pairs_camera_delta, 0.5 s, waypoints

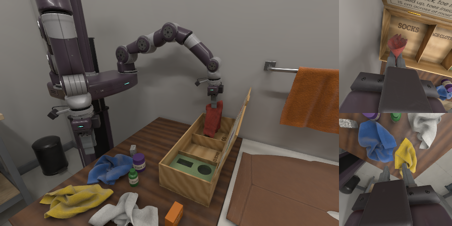R -280 120 570, 1 91 41, 27 39 -88, 36. L 250 -43 895, 13 88 45, -45 46 -77, 8. Base. Camera 532, -1 -91 -41

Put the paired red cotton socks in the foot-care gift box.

R: position x=-1 y=+1 z=+0 | L: position x=+3 y=+19 z=+8 rotation rx=+6.4 ry=-0.1 rz=-1.3 grip=-2 | base forward=+0 left=+0 turn_left=+0.0
